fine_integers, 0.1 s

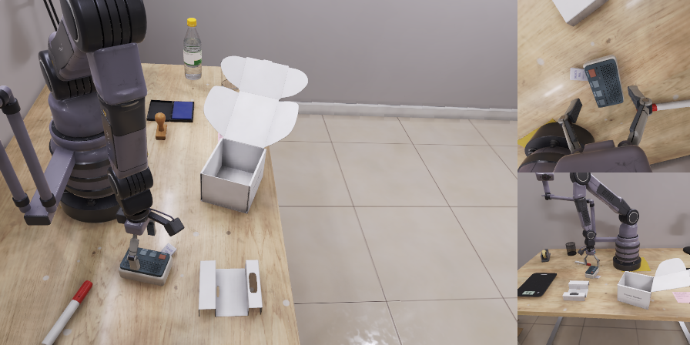R 141 -233 957, 0 0 -100, -25 -97 0, 75. Camera 278 -722 1626, 12 73 -68, 99 -8 9
14074,-23285,95723,-31133,3921,-46,7512

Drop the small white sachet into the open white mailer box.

14061,-23386,94823,-31137,3906,-46,7511
